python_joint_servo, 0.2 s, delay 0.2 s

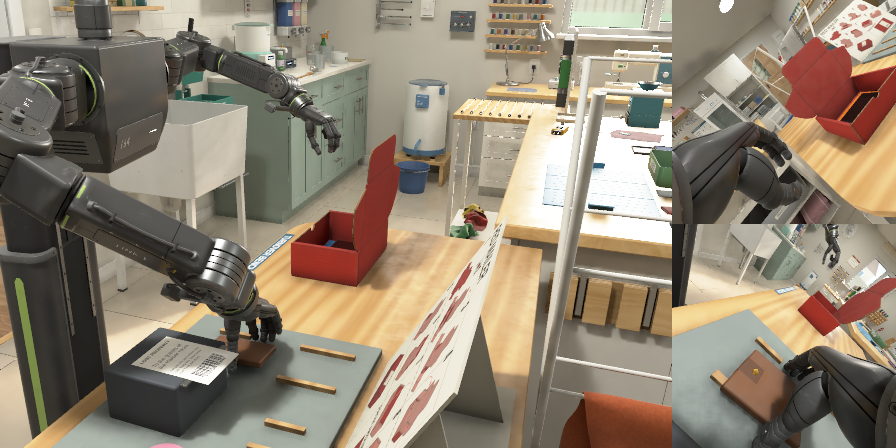R joints 87 70 -119 90 134 -49 -91, 439 -336 26, 0 0 -100, 12 99 0, 81, tips 13 -8 104, 17 87 105, 3 87 105, -11 87 102, -23 86 87. L joints 73 104 -88 124 97 -22 -13, 427 366 178, 26 -15 -95, -86 41 -30, 28, tips 12 -19 104, 20 -60 105, 5 -60 105, -8 -33 56, -18 -32 50. Torso joints 759. Base. Camera 707 -1128 535, -15 93 -34, 99 17 2
right.servo_j([1.511, 1.230, -2.069, 1.565, 2.342, -0.861, -1.585])
right.gripper.move(0.081)
right.move_thumb(0.013, -0.008, 0.104)
right.move_index(0.017, 0.087, 0.105)
right.move_middle(0.003, 0.087, 0.105)
right.move_ring(-0.011, 0.087, 0.102)
right.move_little(-0.023, 0.086, 0.087)
left.servo_j([1.276, 1.810, -1.537, 2.161, 1.697, -0.384, -0.228])
left.gripper.move(0.028)
left.move_thumb(0.012, -0.019, 0.104)
left.move_index(0.020, -0.060, 0.105)
left.move_middle(0.005, -0.060, 0.105)
left.move_ring(-0.008, -0.033, 0.056)
left.move_little(-0.018, -0.032, 0.050)
torso.move(0.759)
base.move(0.000, 0.000, 0.000)

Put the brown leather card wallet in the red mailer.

right.servo_j([1.511, 1.231, -2.069, 1.566, 2.340, -0.859, -1.583])
right.gripper.move(0.061)
right.move_thumb(0.012, 0.003, 0.105)
right.move_index(0.017, 0.074, 0.105)
right.move_middle(0.003, 0.074, 0.105)
right.move_ring(-0.011, 0.075, 0.102)
right.move_little(-0.023, 0.081, 0.089)
left.gripper.move(0.027)
left.move_index(0.019, -0.059, 0.105)
left.move_middle(0.006, -0.059, 0.105)
left.move_little(-0.018, -0.033, 0.050)
